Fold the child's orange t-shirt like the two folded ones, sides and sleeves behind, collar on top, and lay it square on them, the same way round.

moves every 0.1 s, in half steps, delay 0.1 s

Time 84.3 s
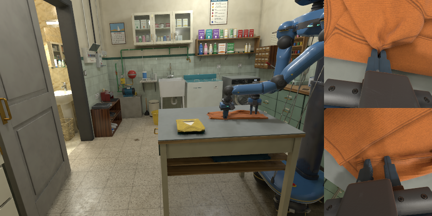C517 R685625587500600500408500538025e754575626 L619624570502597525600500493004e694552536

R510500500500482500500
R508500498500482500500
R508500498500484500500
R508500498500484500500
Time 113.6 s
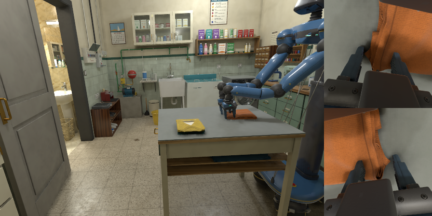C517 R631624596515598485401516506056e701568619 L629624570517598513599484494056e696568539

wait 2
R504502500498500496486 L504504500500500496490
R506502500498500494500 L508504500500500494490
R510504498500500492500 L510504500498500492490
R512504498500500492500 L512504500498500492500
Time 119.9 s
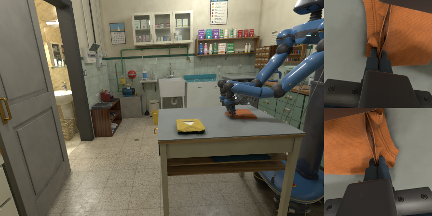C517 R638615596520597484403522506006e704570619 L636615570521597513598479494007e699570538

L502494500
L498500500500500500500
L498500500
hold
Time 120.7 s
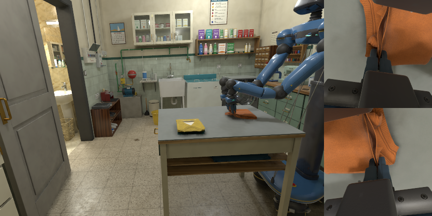C517 R638614596520597484402521506006e704571619 L636614570520597513598480494007e699571538

hold
hold
hold
R498506502500500496500 L498508500500500496500
R496514504500500494500 L494518500498502492500
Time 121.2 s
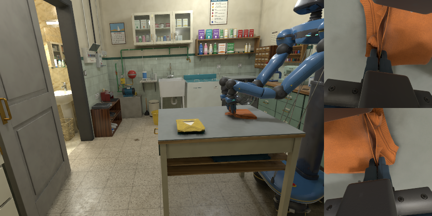C517 R638615596520597484402521506006e703570619 L636614570521597513598480494007e699570538

R494520502500500496500 L492522498498502494500
R494522502 L494520500
R496520500 L496520500
R498516500 L498516500
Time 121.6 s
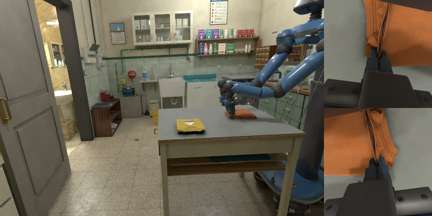C517 R636619596523596485403524506006e702569619 L635619570524596512597476493007e697568539

L500510500
R500502500
L500500500
hold
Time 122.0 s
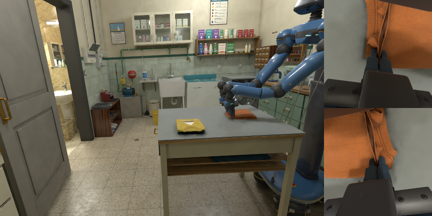C517 R636621596523596485403524506006e702569619 L634621570524596512597477493007e697568539

hold
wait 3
R498500502502500502540 L498500500498500502540
R496498502504500506540 L496498500498500506540
R496496502506498508540 L496496502496500508540
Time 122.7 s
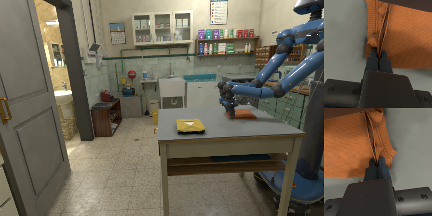C517 R635621597521597486403522507010e702569619 L634621570522597511597478494007e697569539

R498496500506498508540 L496496502496500510540
R496496500504500508540 L496496502496502510540
R496496500504500508540 L496498500496502508540
R496496502506500508531 L496498500496500508540
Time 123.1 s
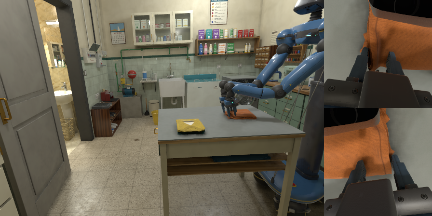C517 R635620597515598490401515507068e704571618 L633620570516598508599485493052e699570540

R496498502506498506500 L496496502498500508532
hold
R500498500500500502500
L500500500498500500500
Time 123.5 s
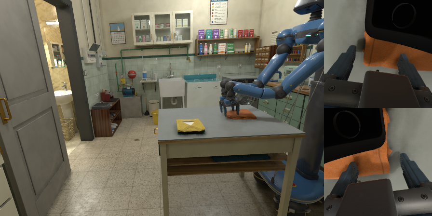C517 R634620597511599492401512506084e705571618 L632619570512599506599488493084e700571540

hold
hold
hold
R500500500 L502500498
R500502500 L502502498
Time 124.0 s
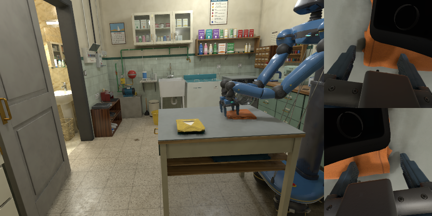C517 R634620597511599492401512506084e705571618 L632620570512599506599488494084e700571540

Re500486500 L500502500e502488498
Re502474500 Le502474498
Re502468500 Le502468498
Re502470500 Le504470498
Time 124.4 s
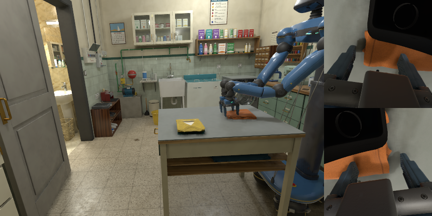C517 R634620597512599492401512506084e706567618 L632620570512599506599488494084e700566540

Re502472500 Le502472498
R500498500e502478500 L500498500e502478498
Re500486500 Le502486498
hold
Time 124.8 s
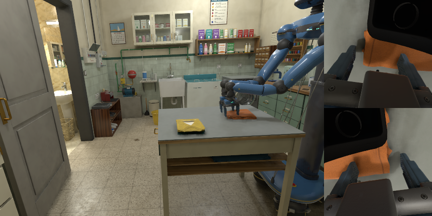C517 R634620597511599492401512506084e706562618 L632620570512599506599488494084e700561540

hold
hold
hold
R508502496502500500500 L506502500
R512506494 L512506498502500500500
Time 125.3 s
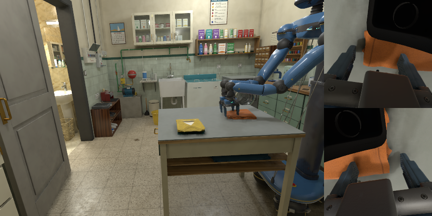C517 R634620597511599492401512507084e706562618 L633620570512599506599488494084e701562540

R510510494 L510510498
R504512496 L504514500
R500514500 L500514500
R500512500 L498510500
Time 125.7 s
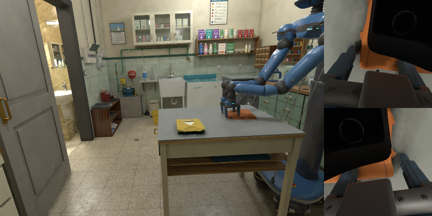C517 R636623596511599493401512507084e707563617 L634623570512599507599488493084e702563539

R500508500 L500508500
R500506500 L502508500
R500506500 L502506500
L500504500
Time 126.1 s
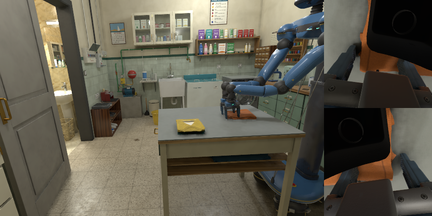C517 R636625596511599493401512507084e707563617 L634624570512599507599488493084e702563539

R500502500
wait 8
R504502500500500498485 L504502500500500498485
R508502500 L508502500
R510504498500500496500 L510502500
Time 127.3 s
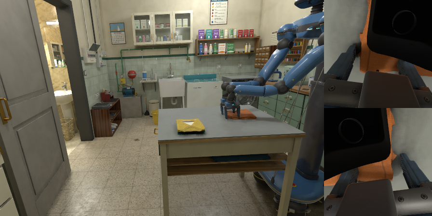C517 R636625596512599493401512507082e707563617 L635625570513599507599488493070e702563539

R512504498 L510502500500500496500
L508500500
R506502500498500498497
L502502500
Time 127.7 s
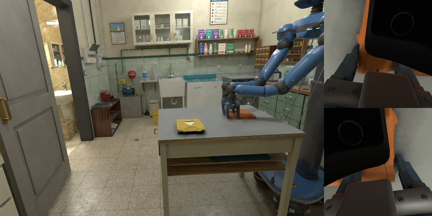C517 R637625596513599493401513506067e708563617 L636625570514599507599486493069e703563539

R504502500
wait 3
R502502500500500498503
R504502500500500498490 L502502500500500500490
R506502500500500498490 L506502500500500498490
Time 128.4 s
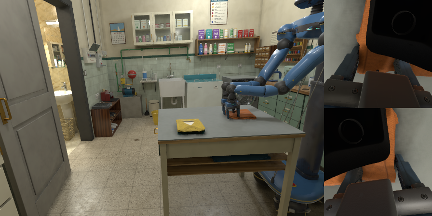C517 R638625596513599492401514506069e708563617 L636625570514599507599487493069e703563539

R510502500500500496490 L510502498500500496490
R510502498500500494490 L510502498500500494500
R510502498500500494500 L510502498498500494500
L508502500498500496490
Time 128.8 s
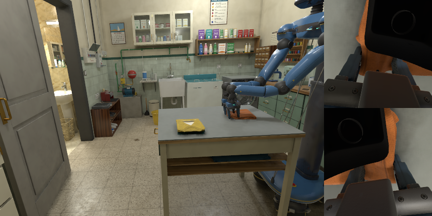C517 R639625596516598493402516506054e708563617 L637625570516599506599484493060e703563539

R506502500500500498494 L506502500500500496490
L504502500500500498490
L504502500500500498500
R502502500 L502500500500500498504
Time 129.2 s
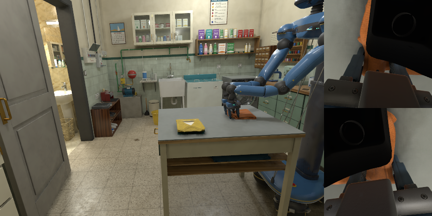C517 R639625596516598493402516506052e708564617 L638625570518598506598483493053e703563539

hold
L498502500
R502502500500500498503
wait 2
R504502500498500496490 L502502500500500498490
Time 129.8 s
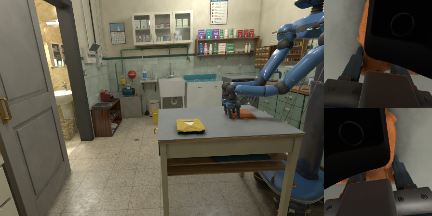C517 R640625596516598493402517506052e708563617 L638625570518598506598483493054e703563539

R506502500498500494500 L504502500500500496490
R508504500500500494500 L506502500500500494490
R510502498500500494500 L510502498500500494500
R508502498500500496497 L510502498500500494490
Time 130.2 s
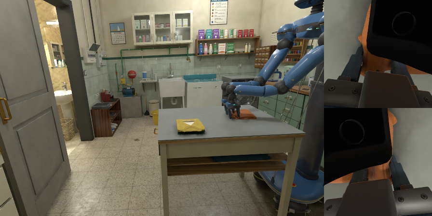C517 R640625596519598492402520506042e707563617 L639624570520598506598480493045e702563539

L506502500500500496494
hold
L502502500
hold
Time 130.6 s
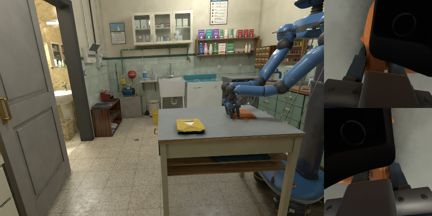C517 R641625596520598493402521506040e707563617 L639625570522597506597478493039e702562539

hold
hold
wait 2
R506502500498500494490 L504502500500500496490
R508502500498500490500 L506502500500500494500
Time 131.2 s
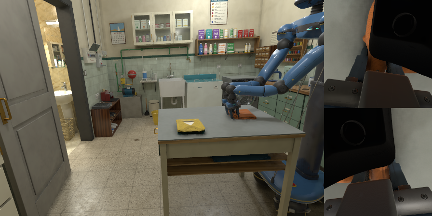C517 R641624596522597492403523506040e707563617 L640624570523597506597477493039e701562540

R510502498498502490500 L508502500500500492500
R510504498500502490500 L510502500500500490500
R508502500500500494500
hold
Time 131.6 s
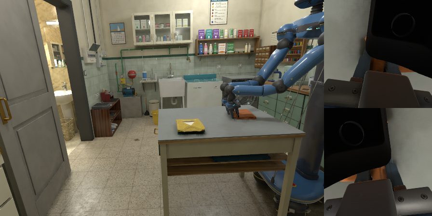C517 R642624595526596492404527506030e705561617 L640624570528596506596473493030e699560540

hold
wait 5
R506502500500500496490 L506500498500500496490
R508500500498500492490 L510500498498500494490
R510500500498500492490 L510500500498500492490
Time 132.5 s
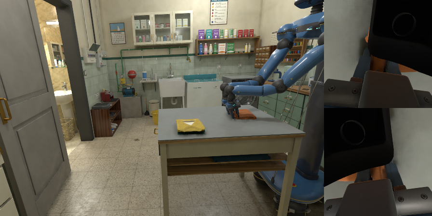C517 R643624595528596492404528506030e704560617 L641624570529595506596471493029e699560540

R510500500500500494490 L508498500500500494500
R504498498500500496490 L506500500500500496500
R502498498500500498490 L502498500500500498490
R500500500500500500490 L500498500500500500490
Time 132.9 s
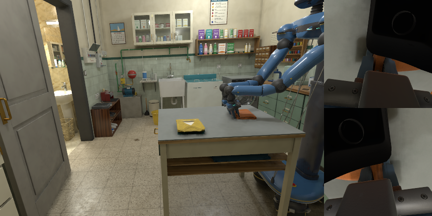C517 R644624595532594491406533506021e703560617 L643624569533594505594467494020e698559540

L500500500500500500490
R500500500500502500493
R500500500500502500493 L500500502500500500492
R500502500500500500494 L500500500500500500493
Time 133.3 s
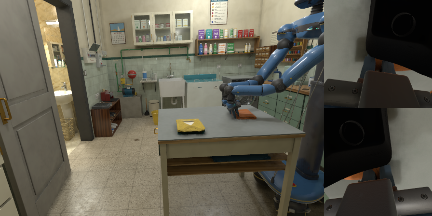C517 R644624595532594491406533507012e703560617 L643624569533594505594467494014e698559540

R500502500500500500494 L500502500500500500493
R500502500500500500494 L498502500500500500493
hold
hold
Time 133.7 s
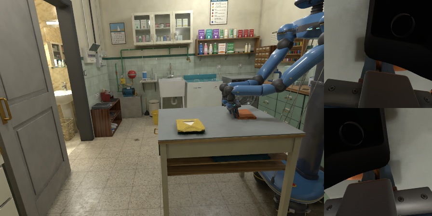C517 R644624595532594491406533506012e703560617 L642624570533594505594467494013e698559540

L500502500
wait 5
R500494500500500504500 L500494500502500506500
R500486500500500510500 L500486500502500510500
R502478500502500514500 L502478500500500514500
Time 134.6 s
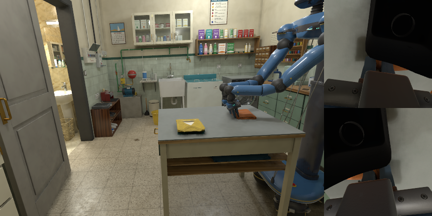C517 R644623595529595491405530506011e705562617 L642623570530595505595470493012e700561540

R504474500502500516500 L504472500502500516500
R506468500502500518500 L506468500502500518500
R506466500502500520500 L506466498502500518500
R506464498502500520500 L506466498502500520500
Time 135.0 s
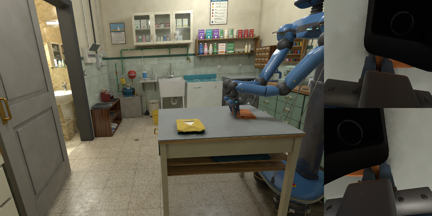C517 R645616595516598493402516507011e713567618 L643616569517598506598483493012e708567538

R506466498502500520500 L506466500502500520500
R504478500 L506478500500500512500
R502492500500500504500 L502492500500500504500
hold
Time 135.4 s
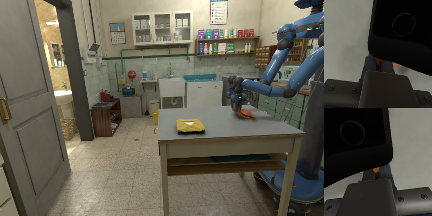C517 R646611595507600493401507507011e718570618 L645611569508599507600493493012e713569537

hold
L500500500
hold
hold
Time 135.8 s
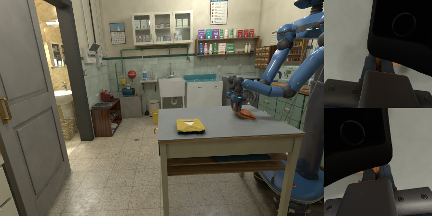C517 R646611595507600493400507507011e718570618 L644611569508599507600493493012e713569537

hold
R500496500 L500496500
R500488500e502488500 L500488500e502488500
R500472500e502472500 L500472500e502472500
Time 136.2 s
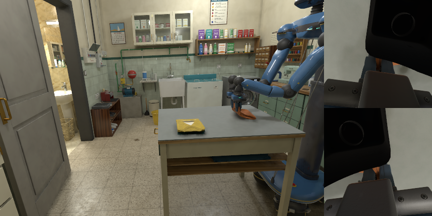C517 R646610595507600493400507507011e718569618 L644610569508599507600493493012e713569537

R500460500e500460500 L500460500e500460500
R502450500e500458500 L500450500e500458500
R502446500e498458500 L500446500e498458500
R500454500e500460500 L500452500e500460500
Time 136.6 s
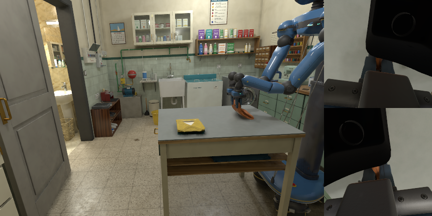C517 R646600595507600493400507507011e718560618 L644600569507599507600493493012e712559537

R500464500e500460500 L500462500e502462500
R500464500e502460500 L500464500e502462500
R500458500e500460500 L502460500e502460500
R500458500e500460500 L502460500e502460500
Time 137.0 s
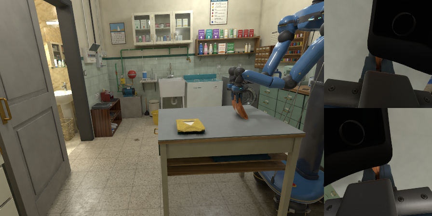C517 R646592595507600493400507507011e718551618 L644592569508599507600493493012e712551537

R502460500e502460500 L502460500e502460500
R502460500e502460500 L500458500e500460500
R500460500e500460500 L500460500e500460500
R500464500e502460500 L500464500e502460500
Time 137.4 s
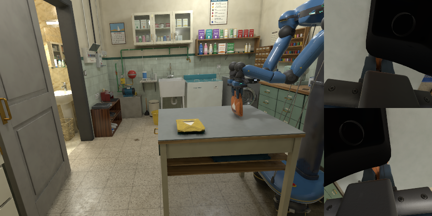C517 R646582595507600493400507507011e718542618 L644582569508599507600493493012e712542537

R500474500e504464500 L500474500e504464498
Re502480500 Le502480498
hold
hold
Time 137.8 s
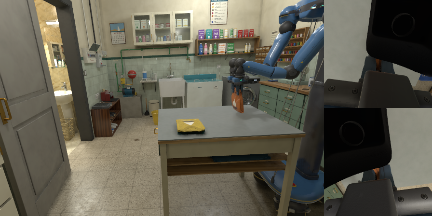C517 R646579595507600493400507507011e718537618 L644579569508599507600493493012e713537537

hold
hold
hold
hold
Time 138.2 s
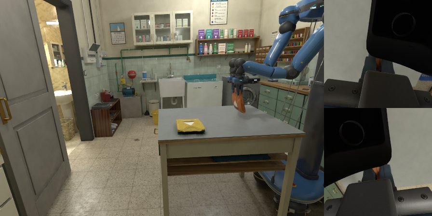C517 R646579595507600493400507507011e718537618 L644579569508599507600493493012e713537537

hold
hold
hold
hold
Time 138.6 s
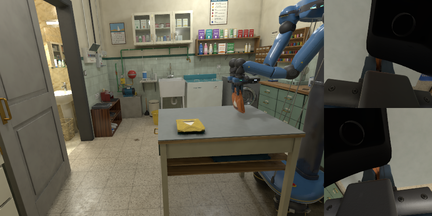C517 R646579595507600493400507507011e718537618 L644579569508599507600493493012e713537537

R502498500500500502500 L502498500500500502500
R508492500500500504500 L508492498500500504500
R516484498500500508500 L516484498500500508500
R522478498500500512500 L522478498502500512500
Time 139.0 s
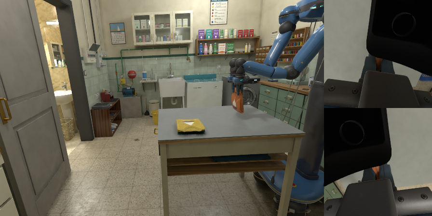C517 R648577595504600493400504507011e721539619 L646577569505600507600496493012e715538536

R526476498502500512500 L526476498502500512500
R530474498502500514500 L530474496500500514500
R530472498502500514500 L530472496500500514500
R528472498500500514500 L530472498502500514500
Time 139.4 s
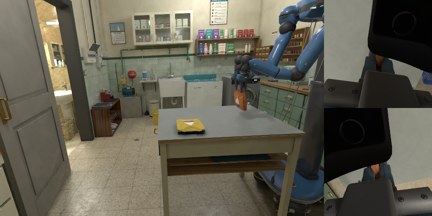C517 R653572595494600494400495507011e729542620 L651572569495600507600505493012e724542534

R528472498500500514500 L528472498502500514500
R528474498502500514500 L526474498500500514500
R526476498502500514500 L526476498500500514500
R522478498500500512500 L522480498500500512500
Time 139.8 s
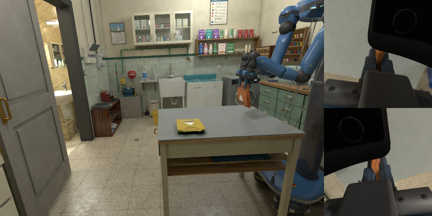C517 R659567595484599494401484506011e737545621 L657567569485599508599516494012e731545532

R518482498500500508500 L518482498502500508500
R510490500 L510490498
R502496500500500502500 L502496500500500502500
R498500500 L498500500
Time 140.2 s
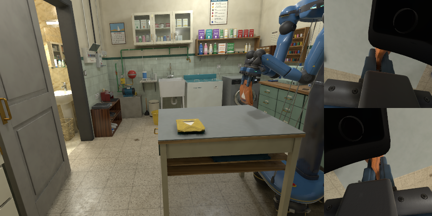C517 R662563594479598494402479506011e740545622 L661563568480598508598521494012e734545531

hold
hold
hold
hold
